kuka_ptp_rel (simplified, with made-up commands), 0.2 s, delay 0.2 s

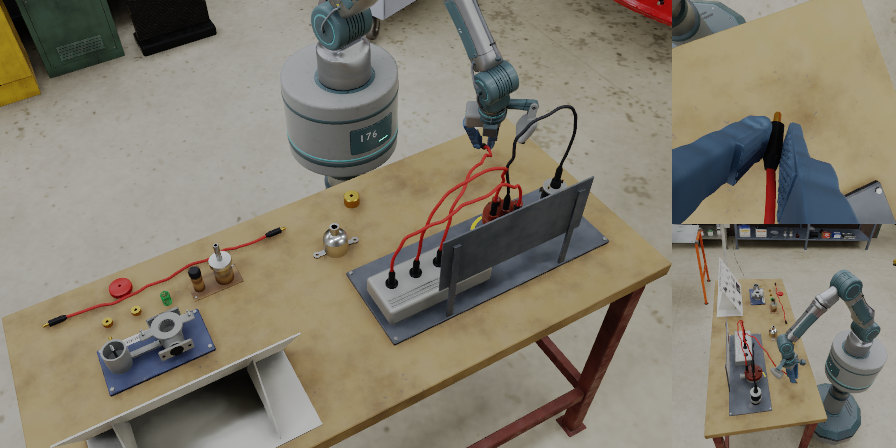R joints -8 31 110 19 50 39, 488 122 100, -20 22 -95, 71 71 1, 13. Torso joints 195. Base. Camera 1378 -853 1212, -59 34 -73, 56 83 -6

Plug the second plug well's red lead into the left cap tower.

PTP_REL {A1 -2.58, A2 -2.02, A3 0.25, A4 -12.95, A5 -3.29, A6 10.91}
GRIP(0.0)
